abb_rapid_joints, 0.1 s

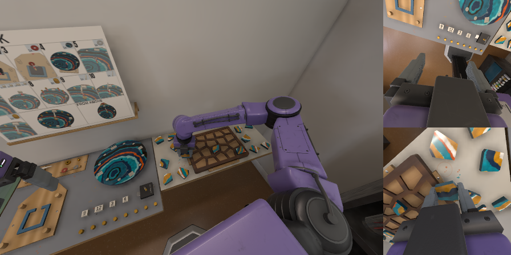R joints 100 46 69 112 -63 -89 -62, 457 -158 64, 1 0 -100, 46 89 1, 46. L joints 156 68 53 122 -14 -125 93, 373 276 311, 0 0 -100, 0 -100 0, 94. Torso joints 776. Base. Camera 123 -34 632, 62 -30 -72, -43 -90 0
T_ROB_R: MoveAbsJ [100.5,46.3,68.8,112.2,-62.8,-88.5,-62.2], vmax, fine, tool0;
T_ROB_R: g_MoveTo 45.7;
T_ROB_L: MoveAbsJ [156.2,67.7,52.5,121.7,-14.2,-125.1,92.9], vmax, fine, tool0;
T_ROB_L: g_MoveTo 94.0;
Set_torso [775.6];
Set_base [0.0,0.0,0.0];

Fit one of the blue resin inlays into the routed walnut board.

T_ROB_R: MoveAbsJ [104.9,52.9,63.7,116.6,-62.7,-87.1,-36.9], vmax, fine, tool0;
T_ROB_R: g_MoveTo 36.2;
T_ROB_L: MoveAbsJ [156.4,67.6,52.5,121.5,-14.0,-125.2,92.9], vmax, fine, tool0;
